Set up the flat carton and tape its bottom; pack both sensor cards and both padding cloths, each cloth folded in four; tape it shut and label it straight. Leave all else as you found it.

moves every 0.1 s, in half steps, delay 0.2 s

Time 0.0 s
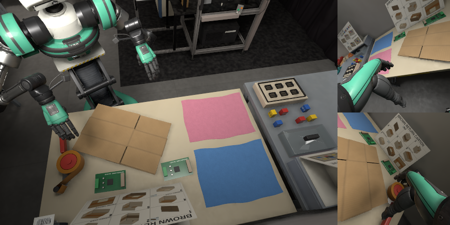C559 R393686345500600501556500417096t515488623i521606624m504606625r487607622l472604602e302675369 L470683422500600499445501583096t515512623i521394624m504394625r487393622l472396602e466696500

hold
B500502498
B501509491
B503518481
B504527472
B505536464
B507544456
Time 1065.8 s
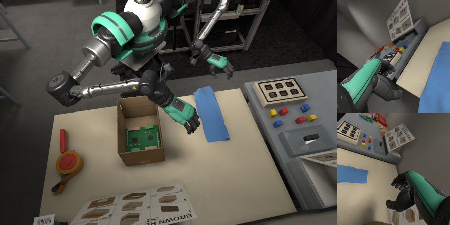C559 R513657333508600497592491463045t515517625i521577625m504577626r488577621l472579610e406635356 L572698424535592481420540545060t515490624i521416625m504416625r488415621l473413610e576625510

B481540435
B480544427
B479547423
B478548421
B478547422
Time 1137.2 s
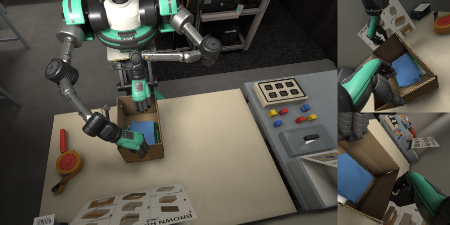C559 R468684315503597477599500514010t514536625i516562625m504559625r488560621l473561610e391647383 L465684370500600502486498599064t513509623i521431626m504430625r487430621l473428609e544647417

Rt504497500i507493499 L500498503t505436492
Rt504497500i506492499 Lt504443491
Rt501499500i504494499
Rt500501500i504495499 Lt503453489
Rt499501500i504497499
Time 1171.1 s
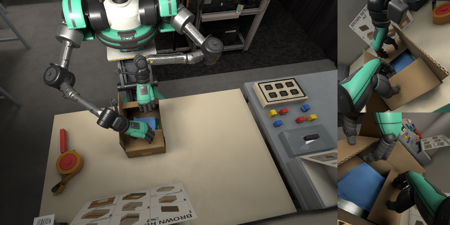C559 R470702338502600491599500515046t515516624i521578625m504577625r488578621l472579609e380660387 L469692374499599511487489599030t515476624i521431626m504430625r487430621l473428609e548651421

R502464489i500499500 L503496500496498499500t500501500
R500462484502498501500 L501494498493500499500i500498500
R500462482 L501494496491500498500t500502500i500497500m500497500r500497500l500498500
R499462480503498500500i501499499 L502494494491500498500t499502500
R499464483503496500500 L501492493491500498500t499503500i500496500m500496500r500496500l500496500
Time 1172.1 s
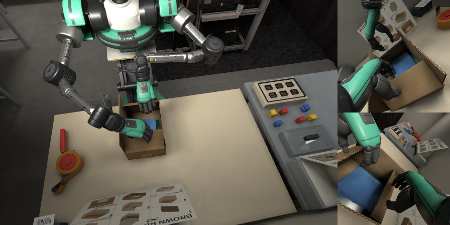C559 R469684332501600493598500518045t515517624i521577625m504577625r488578621l472579609e386651384 L470689372500600500486500599045t514484624i521424625m504424625r487424621l472422609e548650421

R476462506503496500500 L502492491493500499500t501506499i500494500m500494500r500494500l501497500
R473468506 L501494493493500499500t501502500i500498500m500498500r500498500l500498500
R472478508503498503500 L502494494493500499500t501507500i500493500m500493500r500493500l500495500
R469488508504498501500 L502494494493500499500t501503501i500497500m500498500r500497500l500497500
R469496508504496501500 L501496493t501507500i500493500m500493500r500493500l500496500
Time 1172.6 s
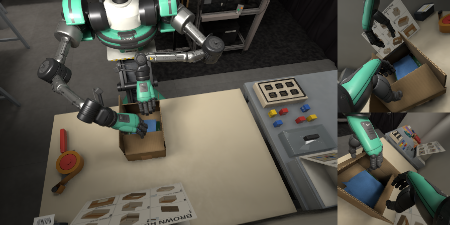C559 R463675333501600495598500521046t515517624i521577625m504577625r488578621l472579609e382647384 L470688370501600494486506599061t515493623i521418625m504417625r487417621l473416609e549650421

R468500509 L501496493496500499500t500502500i500498500m500498500r500498500l500497499
R465502510503498500500 L502496494496500499500t500506500i500494500m500493500r500493500l500493498
R461502511504498501500 L501496496496500499500t500502500i500498500m500497500r500497500l500496499
R462502510 L501496496496500499500t500505500i500494500m500494500r500494500l500495498
R467502511502498501500 L501498496t500501500i500497500m500498500r500498500
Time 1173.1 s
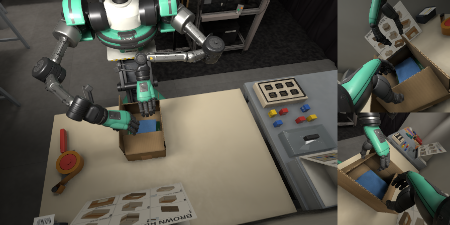C559 R455673336501600498597500523046t515517624i521577625m504577625r488578621l472579609e376647385 L471686368501599489486511598075t515501624i521411625m504411625r487410622l473409608e549649421

R474502509503498500500 L501500496497500500500t500502500i500496500m500496500r500496500l499496498
R481502507503498500500
R489500504 L501500498t500499501
Lt500498501i500499500
R500500500 Lt500497501
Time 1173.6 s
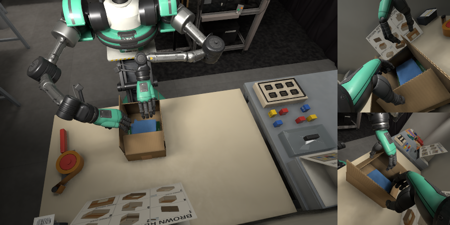C559 R447674338500600500597500524046t515517624i521577625m504577625r488578621l472579609e370649387 L471686367502599487486513598087t515506623i521405625m504404625r487404622l473406607e549649421

Lt500496501
Lt499496501
Lt499496501
Lt499496500
Rt500501500i500499500m500499500r500499500 Lt499496500
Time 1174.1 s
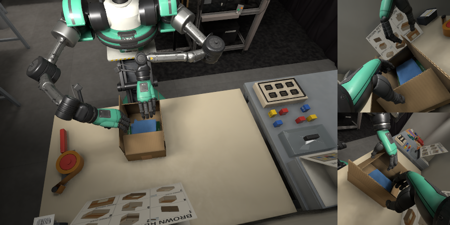C559 R447674338500600500597500525046t515517624i521577625m504577625r488578621l472579609e369649387 L471686367502599487486513598086t515505624i521404625m504404625r487403622l473406607e549649421

R501502498t500503500i500498500l500499500 Lt500496500
R504508495t499500500i500499500m499500500l500501500
R507514495500502500500t500502500i500499500r500497500l500496500
R508520494499504502500t501514498i500493499m500496500r500494500l500494500e500500500
R505524494499506502500t500503500i500497500m500497500r500497500l500498500
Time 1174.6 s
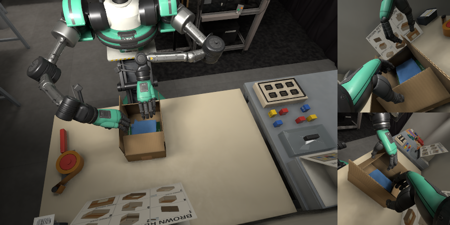C559 R447675338500600500597500525043t515518624i521576625m504577625r488577621l472579609e370649387 L471686367502599487486513598083t515502624i521404625m504404625r487403622l473406607e549649421

R503524497t499503500i500496500m500495500r500496500l500496500
R501522498500502500500t499500501i500497500m500495500r500495500l500496500
R500520500i500496500 Lt500499500
R500516500t500503500i500496500m500495500r500495500l500495500
R500510500t500503500i500496500m500495500
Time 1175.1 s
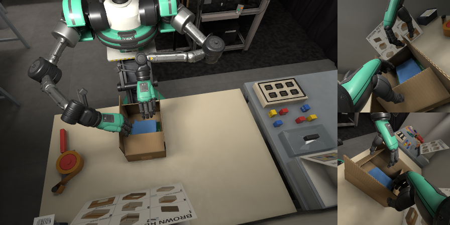C559 R448680337499600500598501521032t515524624i521570625m504572625r488570621l472573609e370651387 L471686367502599487486513598083t515502624i521404625m504404625r487403622l473406607e549649421

R500506500t500505499i500498500m500499500 Lt501499500
Rt500499500i500501500m501500500
Rt500504499i500498500m500499500
Rt501515496i500492498m500495499
Rt500499500i500501500m499500500l500499500 Lt500499501
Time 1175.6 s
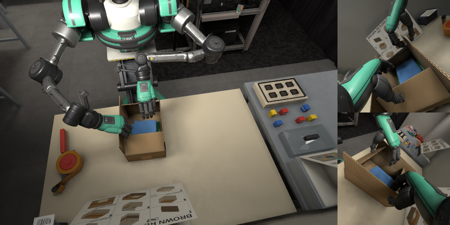C559 R448683337500600500598501521023t515529624i521566625m504567625r488565621l472568609e370652388 L471686367502599487486513598084t515502624i521404625m504404625r487403622l473406607e549649421

Rt500500501i500498500m500496500r500495500l500494500
Rt499497502i500499501
Rt500501501m500496500r500495500l500494500
Rt500503500i500497500m500496500r500495500l500494500
Rt500503500i500496500m500496500r500495500l500494500
